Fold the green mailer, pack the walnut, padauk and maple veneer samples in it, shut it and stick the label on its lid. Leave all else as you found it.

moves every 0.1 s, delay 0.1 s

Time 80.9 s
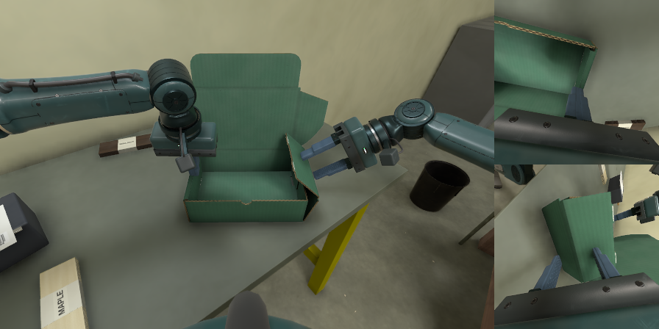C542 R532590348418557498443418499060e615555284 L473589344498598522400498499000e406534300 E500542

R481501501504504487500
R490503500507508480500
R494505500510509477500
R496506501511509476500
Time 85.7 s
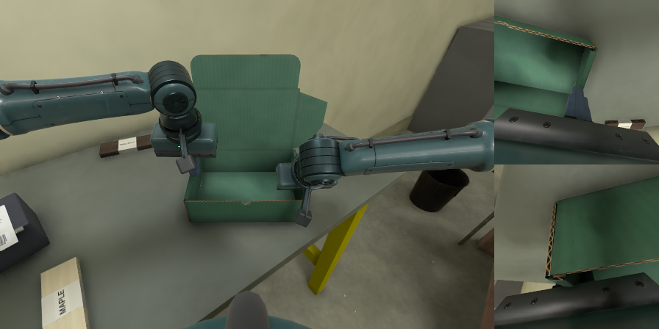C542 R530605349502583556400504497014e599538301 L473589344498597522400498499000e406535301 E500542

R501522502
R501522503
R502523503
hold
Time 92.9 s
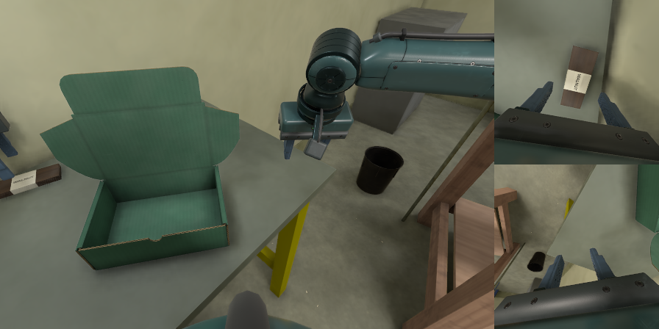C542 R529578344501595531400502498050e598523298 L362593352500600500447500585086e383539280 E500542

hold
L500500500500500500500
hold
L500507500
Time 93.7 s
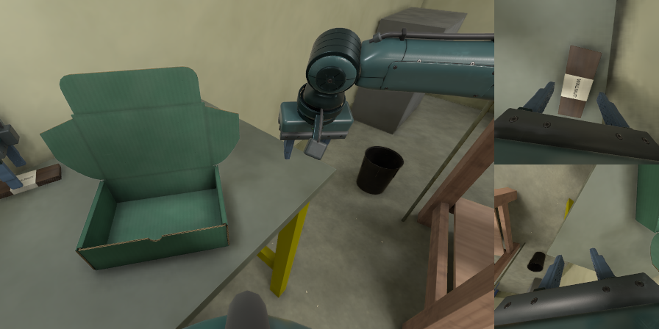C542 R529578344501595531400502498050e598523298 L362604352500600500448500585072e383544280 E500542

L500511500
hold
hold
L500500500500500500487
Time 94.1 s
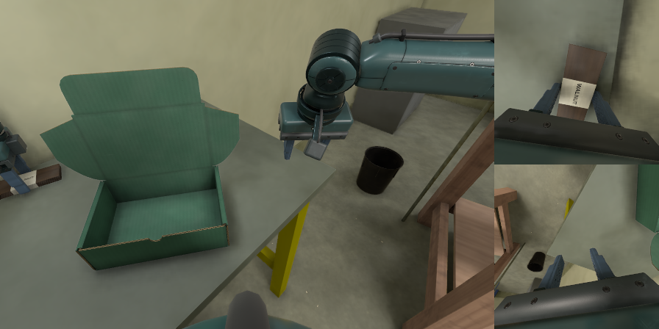C542 R529578344501595531400502498050e598523298 L362607352500600500448500585062e384544281 E500542

L500500500
hold
hold
L500500500500500500493
L500500500500500500504
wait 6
L499500499
hold
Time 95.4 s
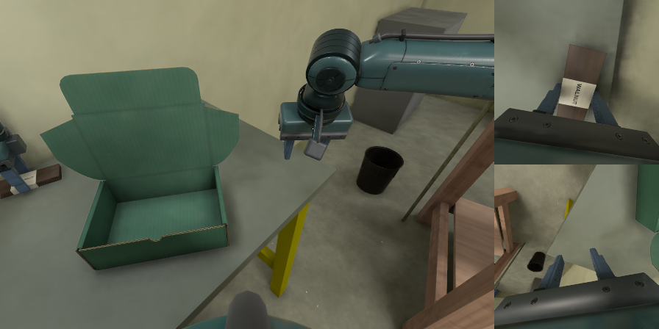C542 R529578344501595531400502498050e598523298 L362607352500600500448500585055e384544280 E500542

hold
hold
L500473500
L502448498
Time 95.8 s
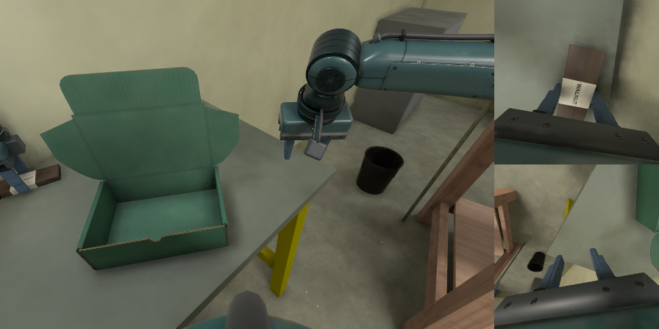C542 R529578344501595531400502498050e598523298 L362604352500600500448500585055e383543280 E500542

L510439489500502500500
L519450477500504500500
L528468467500505499500
L534484460499505499500
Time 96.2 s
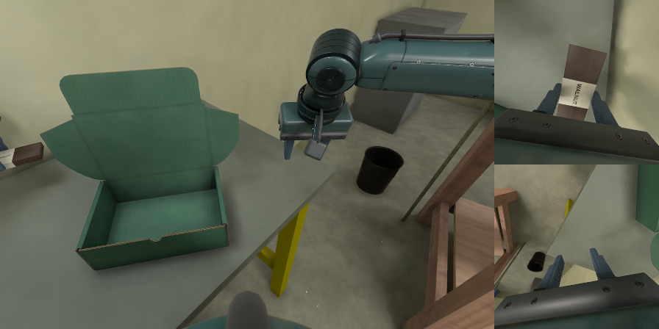C542 R529578344501595531400502498050e598523298 L369582343500600501452499588055e376536269 E500542

L539493454499505499500
L542496452500506499500
L543498451499506499500
L544498451499506499500
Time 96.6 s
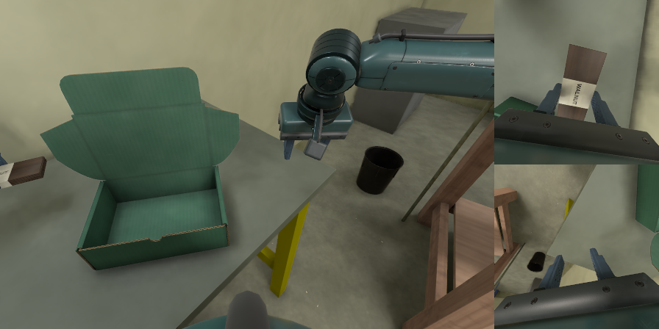C542 R529578344501595531400502498050e598523298 L386580324499600501459499591055e369537251 E500542

L549499459499506499500
L554499469499506499500
L560499484499506499500e504495515
L563500497499506499500e509491533
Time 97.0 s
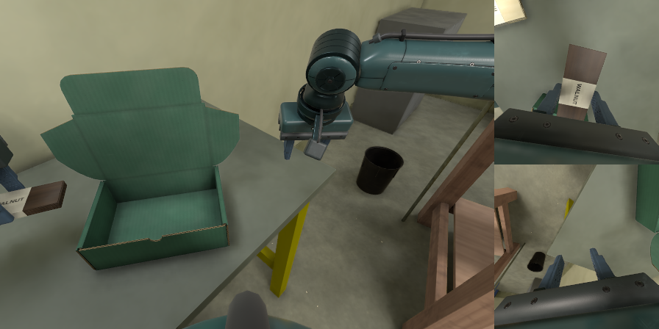C542 R529579344501595531400502498050e598523298 L409580311500600501467499594055e368537248 E500542

L564501506499506499500
L564501510500506500500
L565501512500506500500
L563503513500506499500
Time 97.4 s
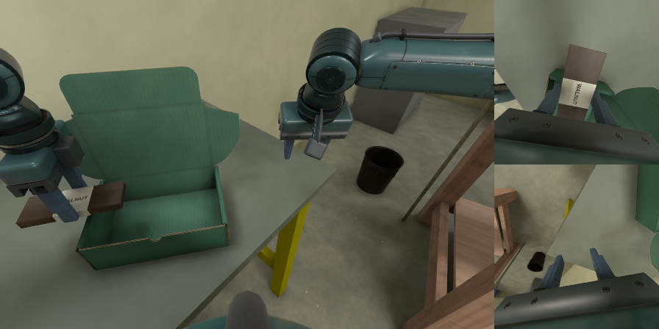C542 R529578344501595531400502498050e598523298 L436579314499600500475500597055e376533270 E500542

L561510514500504499500e535495550
L557517515e537498545
L538514511
L515506504
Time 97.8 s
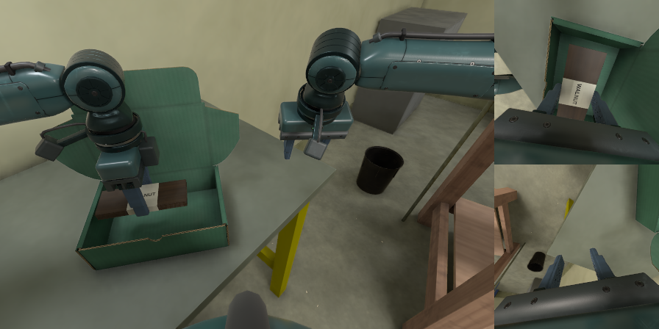C542 R529578344501595531400502498050e598523298 L458585320499600500479500598055e390532288 E500542

hold
hold
L500516501
L500533500
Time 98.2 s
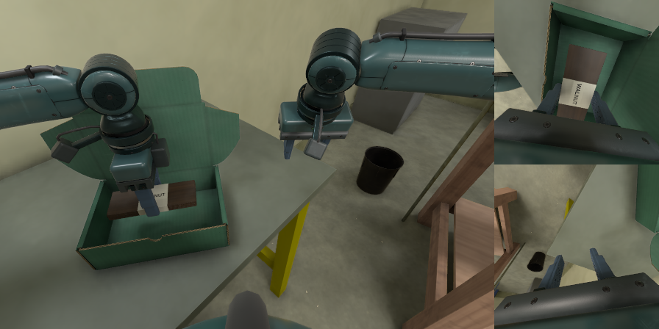C542 R529578344501595531400502498050e598523298 L459587320500600500479500598055e391534288 E500542

L499541499
L499538500
L500531500
L501522500
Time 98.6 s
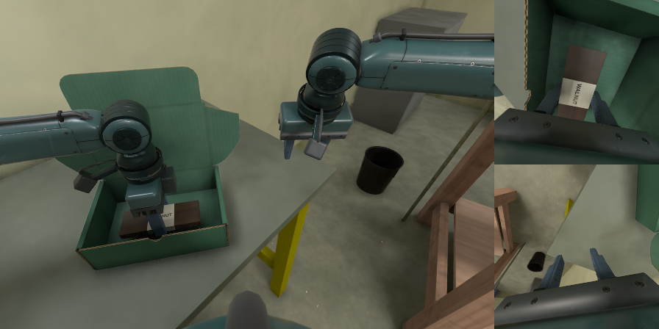C542 R529578344501595531400502498050e598523298 L459603320500600500479500598055e391541289 E500542

L500513500
L500507500500500500515
L500503500
hold
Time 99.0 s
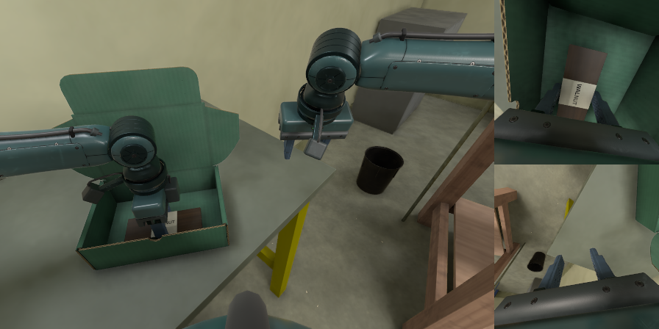C542 R529578344501595531400502498050e598523298 L459607320500600500479500598067e391543289 E500542

hold
L500500499500500500504
hold
hold
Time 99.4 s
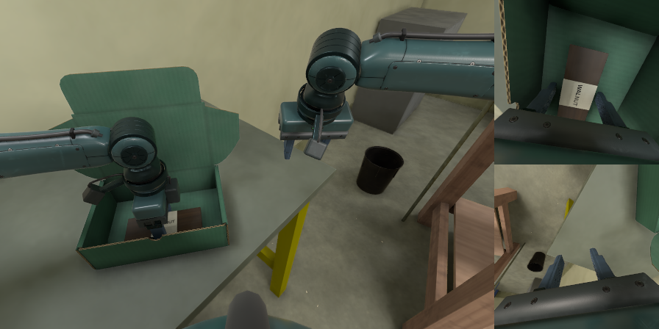C542 R529578344501595531400502498050e598523298 L459607320500600500479500598074e391543289 E500542

hold
R525496511504489502500 L500477500500500500503e499487500
R549491522508478503500 L499453500500500500511e498476498
R562489526510473505500 L496439499500501500500e495472494
R557490525510474504500 L488441495500503500500
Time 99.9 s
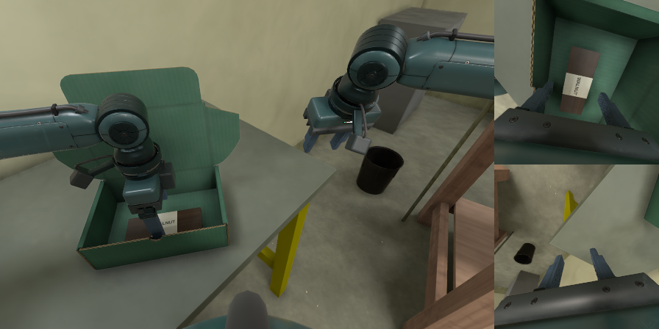C542 R545575351488592538404499472050e613527287 L458591320500600500479500598085e390535288 E500542

R537494517507483502500 L469457486500504500500
R514496507504493501500 L452474477500504500500
R502499502501498500500 L441487472499504500500
L440492472499504500500
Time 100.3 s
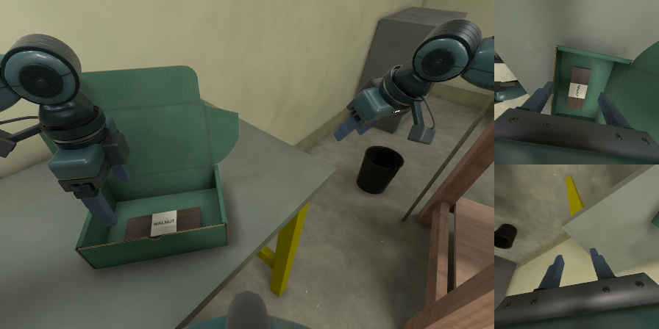C542 R555573356479589542410499457050e620530280 L440577311501600501485500599085e377532271 E500542

L441493472499504500500
L440494471499504500500
L440494471500504501500
L444494473
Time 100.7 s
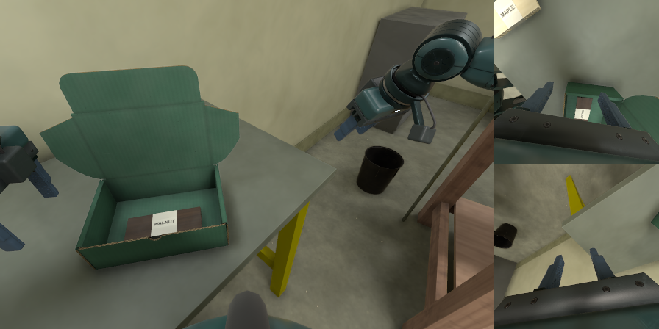C542 R555573356479589541410499457050e620530280 L415574299501600500491500600085e368537243 E500542

L465497482
L487500494499500500500
L498501500
hold
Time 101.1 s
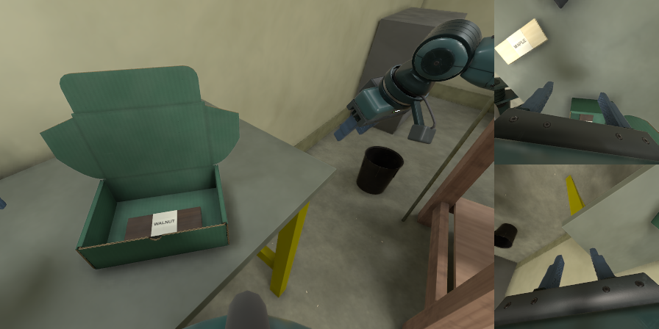C542 R555573356479589541410499457050e620530280 L406573294501600500492500600085e367539233 E500542

hold
hold
hold
R499500499
hold
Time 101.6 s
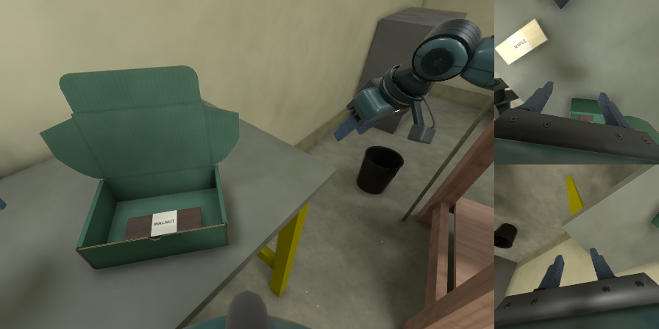C542 R555573356479589541410499457050e620530280 L406573294500600500492500600085e367539233 E500542

hold
hold
B496501504
B485504514
B469507528
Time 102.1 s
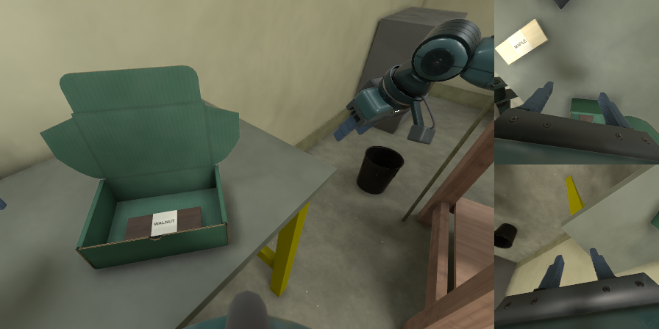C543 R555573356479589541410499457050e619530279 L406573294500600500492500600085e366539230 E500542

B456510540
B448512547
B445512550
B449511547
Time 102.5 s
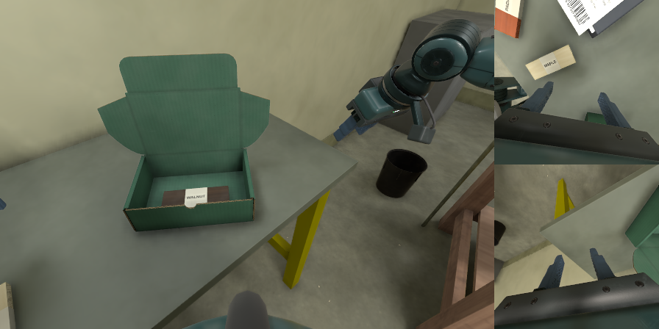C542 R555573356479589541410499457050e618530279 L406573294500600500492500600085e366539227 E500542

B459509538
B473506525
B489503511
R501501502 L501500502
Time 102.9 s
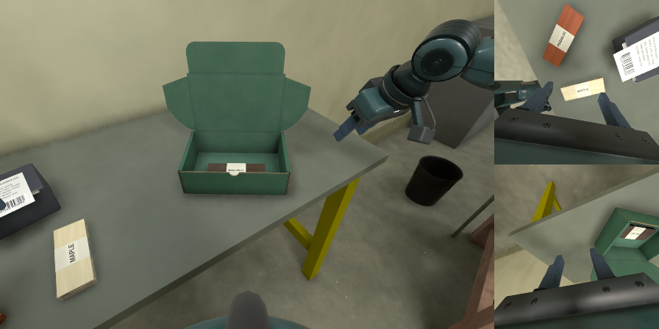C542 R555573356480589542410499457050e620530280 L406573294501600500492500600085e367539233 E500542

hold
hold
hold
hold
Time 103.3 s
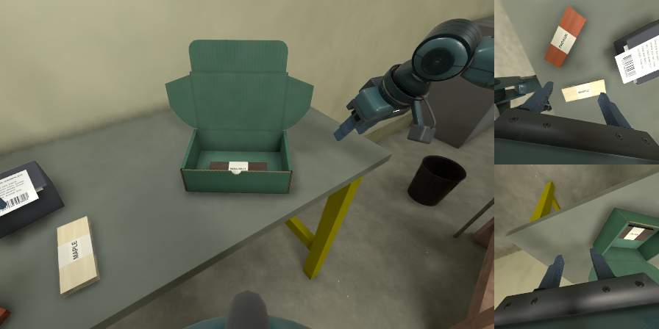C542 R555573356479589541410499457050e620530280 L406573294500600500492500600085e367539233 E500542

hold
hold
hold
L484509488500505500500
L469519477500510500500
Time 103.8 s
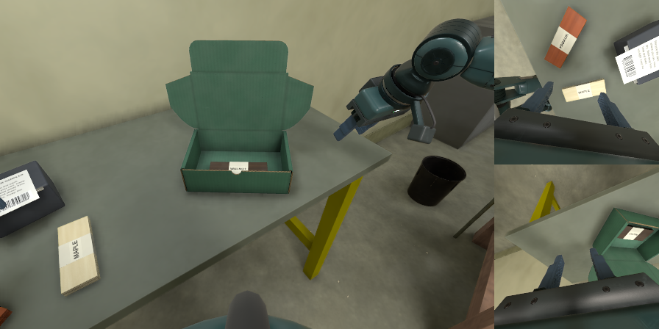C542 R555573356479589541410499457050e620530280 L405573294500600500493500600085e367539230 E500542

L464526472500515500500
L466529473500517500500
L470535477500516500500e511506459
L475536481500513500500
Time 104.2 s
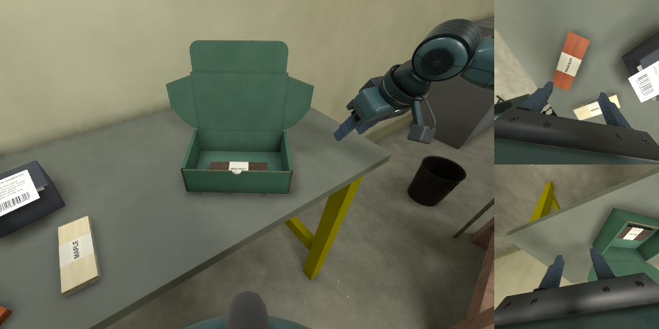C542 R555573356479589541410499457050e620530280 L390585282500600500514500599085e370542209 E500542

L485524489500508500500
L495508496
hold
hold
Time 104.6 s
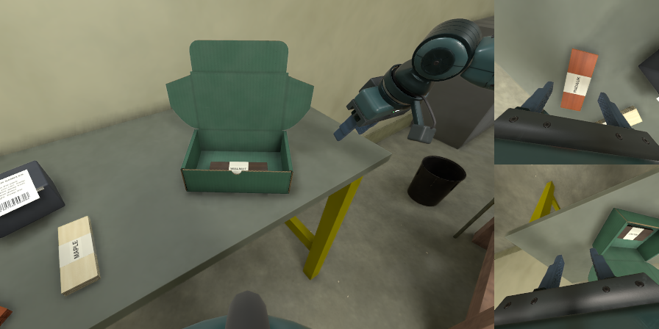C542 R555573356479589541410499457050e620530280 L385593278500600500524500597085e372542205 E500542

L500500500
hold
L500500501
L501500501
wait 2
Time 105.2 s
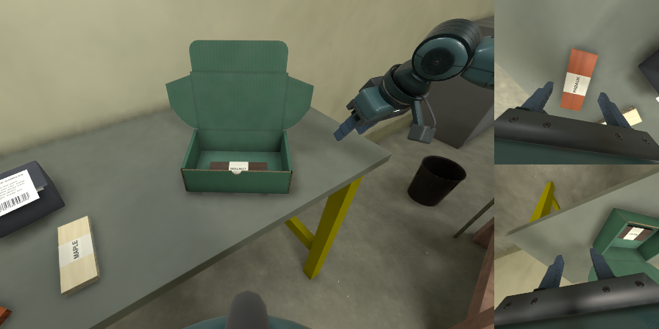C542 R555573356479589541410499457050e620530280 L385593279500600500524500597085e372542205 E500542

hold
L502513500500501500500
L504527500500501500476
L504533499
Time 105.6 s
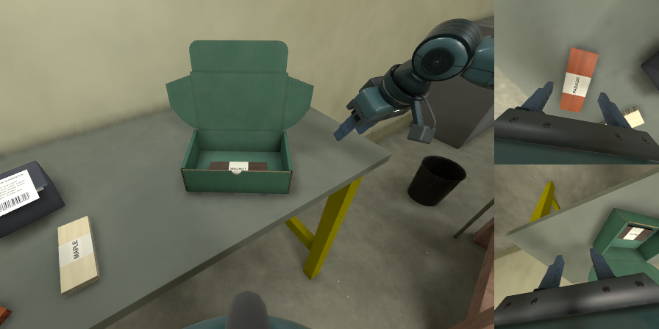C542 R555573356479589541410499457050e620530280 L386599279500600500524500597084e372541205 E500542

Re500499500 L503530499e499501502
L501518499
hold
L500500500
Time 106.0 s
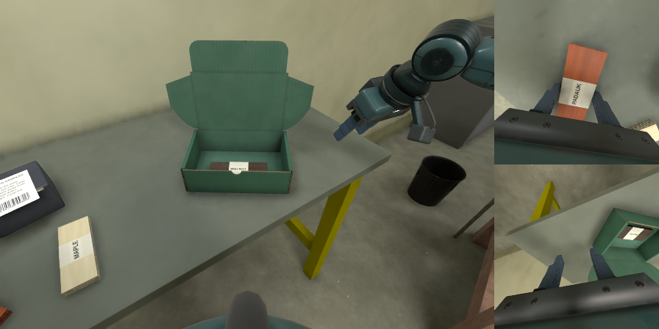C542 R555573356479589541410499457050e620529280 L387608278500600500524500597061e372542206 E500542

L500499500500500500488
hold
L500500500
hold
hold
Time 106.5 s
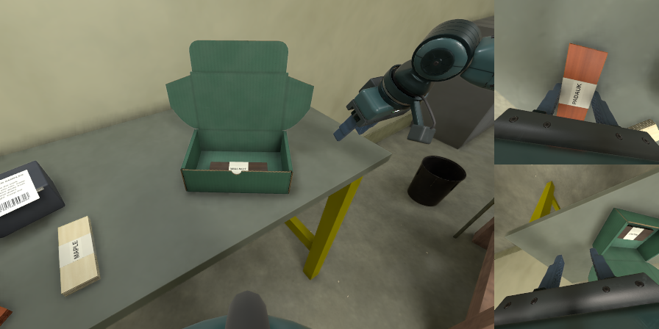C542 R555573356479589541410499457050e620529280 L387607278500600500524500597055e372542206 E500542

L500500500500500500493
L500500500500500500504
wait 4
L500475501
L502450503
L510442509500499500500
L520449516e491501528
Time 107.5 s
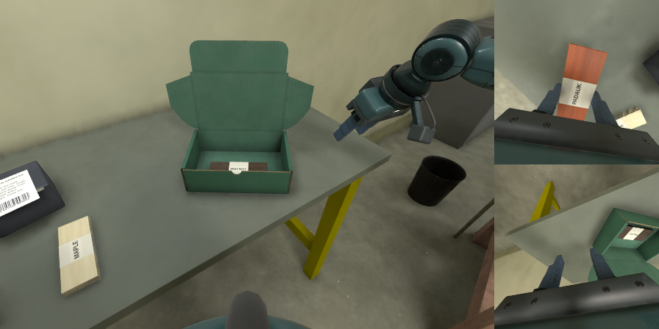C542 R555573356479589541410499457050e620530280 L388591280500600500524500597055e371542207 E500542

L533466527500498500500e488498545
L542482535500497500500e489494559
L547493538499497500500
L548497539500497500500
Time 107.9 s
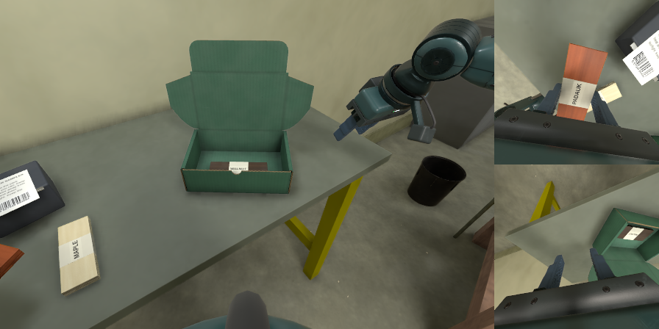C542 R555573356480589541410499457050e620529280 L405581294500600499520501598055e367539230 E500542

L549499538501497500500
L548499538501497500500
L548499539501496500500e519492565
L548499539500496500500e524492562
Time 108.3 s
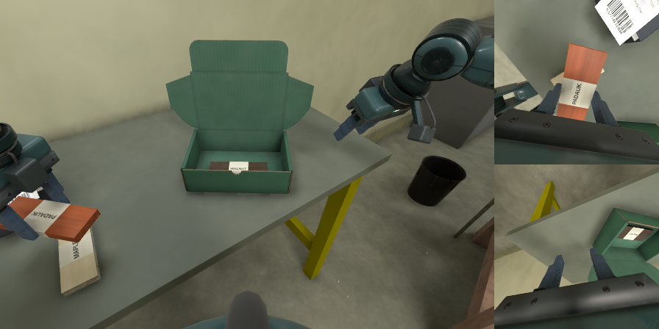C542 R555573356480589541410499457050e620529280 L425581310500600500515500599055e372536259 E500542

L548499539500497500500e529492558
L548499539501497500500e534493554
L548498539501497500500e537494549
L548498539501497500500e542495546
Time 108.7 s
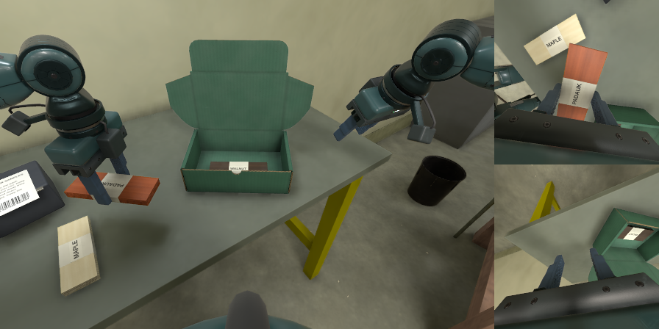C542 R555573356480589541410499457050e620529280 L446580327499600499510501599055e386533283 E500542

L548499539501497500500e544496541
L547499540501497499500e546497536
L547499540501497499500e549497532
L547499539501497500500e554497529
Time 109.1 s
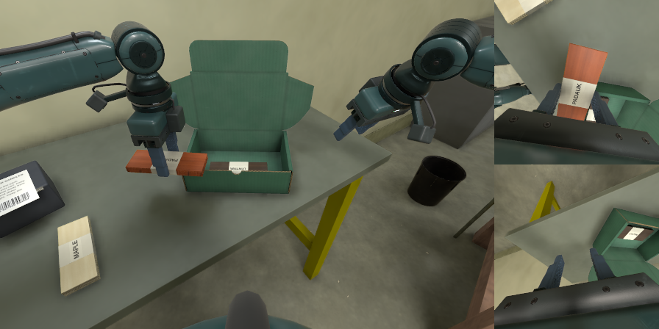C542 R555573356480589541410499457050e620529280 L467579343500600499506501600055e406532300 E500542

L548500539501497500500e556498524
L549502537501498500500
L549510531501499500500
L546516524
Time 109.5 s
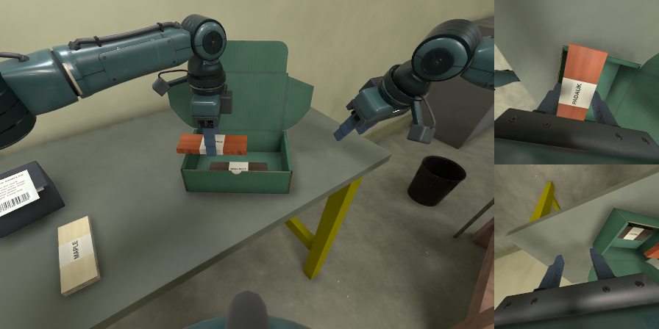C542 R555573356480589541410499457050e620529280 L488581358500600499502501600055e432532309 E500542

L528512514
L509504505
L499500502
hold
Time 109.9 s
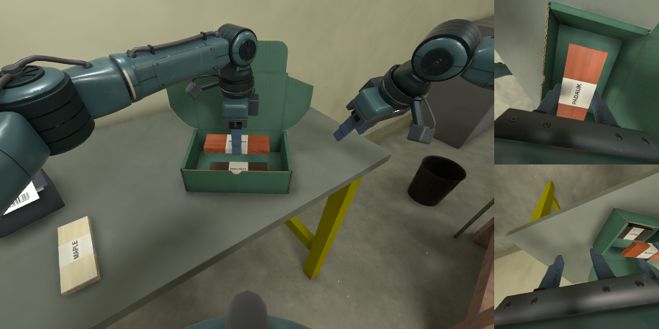C542 R555573356479589541410499457050e620529280 L496585362500600500502500600055e442534310 E500542

hold
L500517500
L499533500
L499539500e498517500
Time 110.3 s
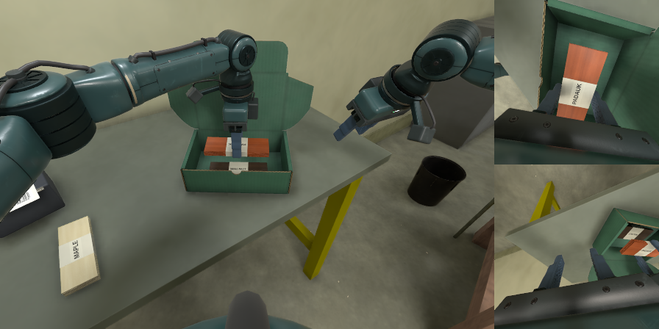C542 R555573356479589541410499457050e620530280 L496592362500600500502500600055e441538310 E500542

L500534500e500514500
L500525499
L500515500
L500507500
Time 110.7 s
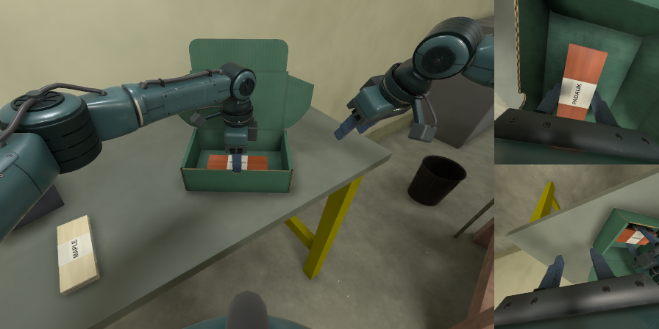C542 R555572356479589541410499457050e620529280 L495602362500600500502500600055e441542310 E500542

L500504500500500500515
hold
hold
hold
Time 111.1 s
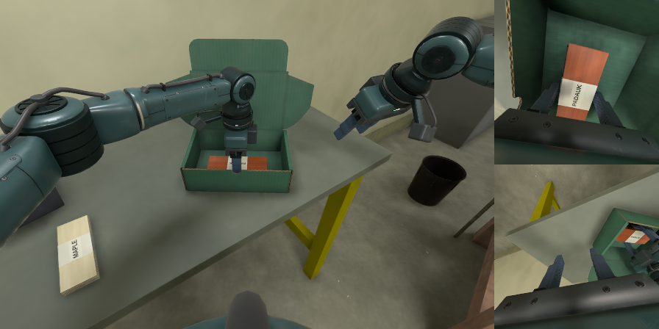C542 R555572356479589541410499457050e620529280 L495603362500600500502500600070e442543310 E500542

L500499500500500500504
hold
hold
hold
L500478500
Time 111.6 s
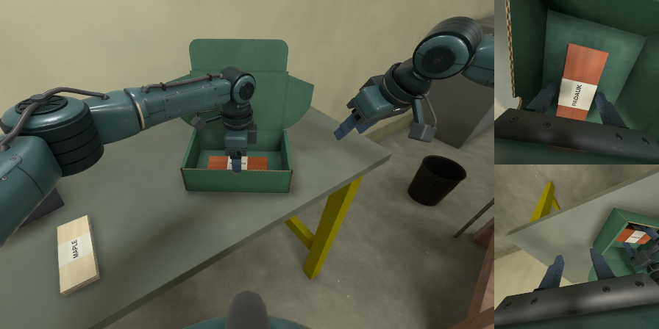C542 R555572356479589541410499457050e620529280 L495603362500600500502500600074e442543310 E500542

L498456499500500500510
L491446494500502500500
L482451487500506500503e475472497
L468466477500512500500
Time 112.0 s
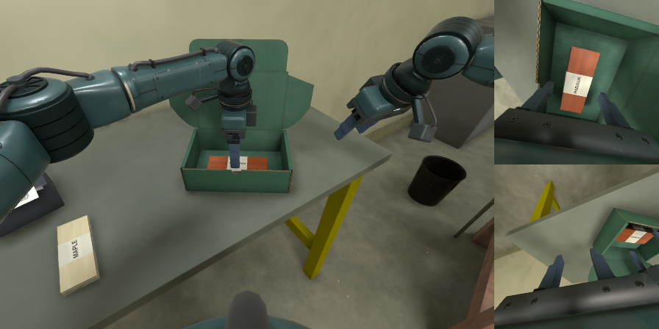C542 R555572356479589541410499457050e620529280 L493586360500600500505500600086e436533309 E500542

L456485468500517500500
L450498464499520500500
L450501463499520500500
L450503462499520500500
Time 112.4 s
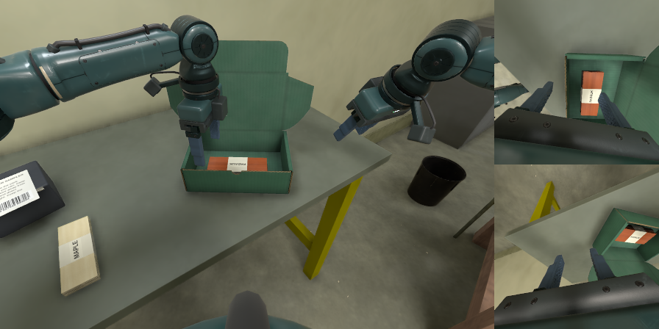C542 R555573356479589541410499457050e620530280 L475580347500600501529499596086e411532302 E500542

L450503462499521500500e447503468
L450503463499521500500e451502464
L449503463499520500500e453503459
L450503463498520500500
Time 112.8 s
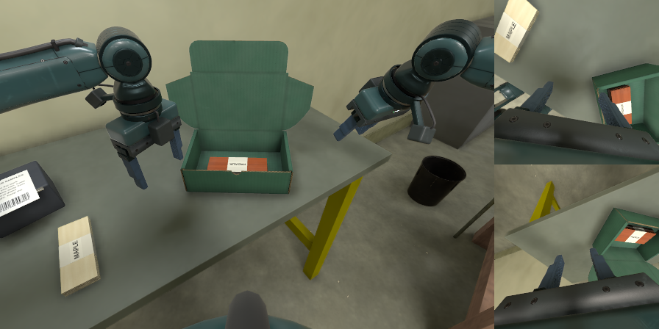C542 R555573356479589541410499457050e620529280 L453580331500600501556499583086e389534286 E500542

L450503463499521500500
L450507463499521500500
L452512464499519500500
L457525468499513500500
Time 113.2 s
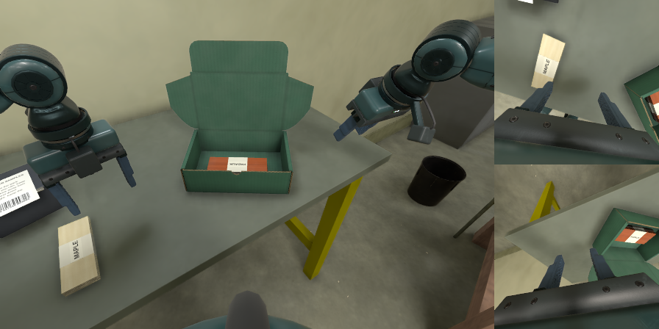C542 R555573356479589541410499457050e620530280 L432583315500600501578499562086e373537264 E500542

L465534473499507500500
L480525484
L493509495
hold
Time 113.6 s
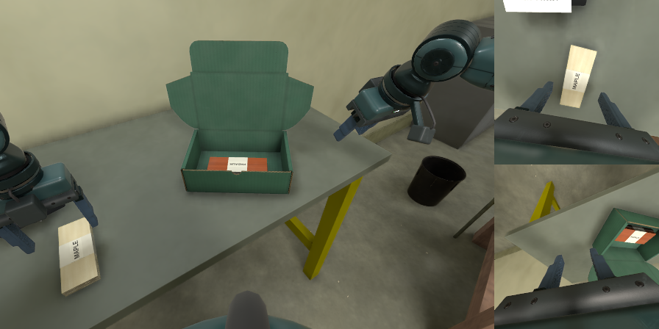C542 R555573356479589541410499457050e620530280 L420593306500600500584500554086e369540251 E500542

hold
L500514500
L500528500500500500476
L501533500
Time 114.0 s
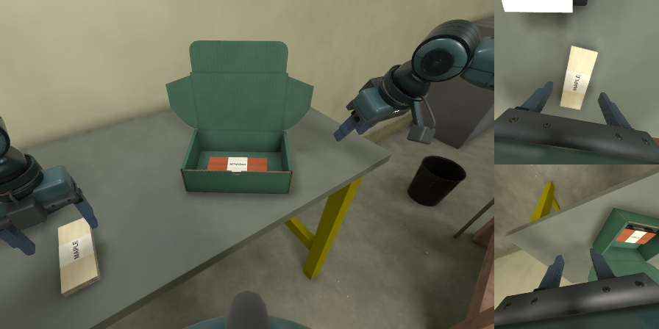C542 R555573356479589541410499457050e620530280 L420597306500600500584500554086e369541251 E500542

L501529501
L500518500
hold
hold
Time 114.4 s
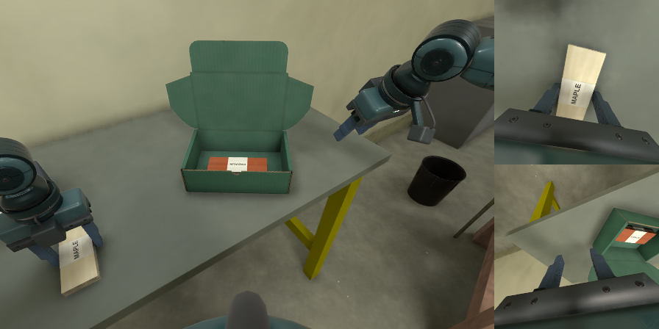C542 R555573356479589541410499457050e620530280 L420607306500600500584500554062e369543252 E500542

L500499500500500500487
hold
hold
hold
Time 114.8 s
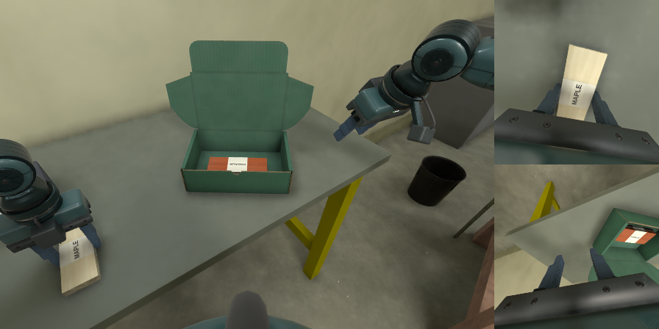C542 R555573356479589541410499457050e620530280 L420607306500600500584500554055e369543252 E500542

hold
L500500500500500500493
L500500500500500500504
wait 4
L501475501
L502451503500499500500
Re500501500 L509443508501493500500e503487512
